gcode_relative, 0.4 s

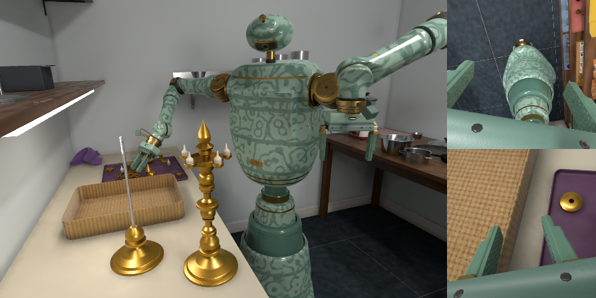R 406 -466 107, 70 -9 -71, -12 -99 0, 48. L 256 365 284, -1 -1 -100, 57 -82 0, 110. Base. Camera 1003 593 523, -71 -64 -28, -66 75 -3

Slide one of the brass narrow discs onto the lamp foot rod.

T1 G91 G1 X39.8 Y-77.2 Z-18.5 A0.0 B0.1 C1.9 S48.4
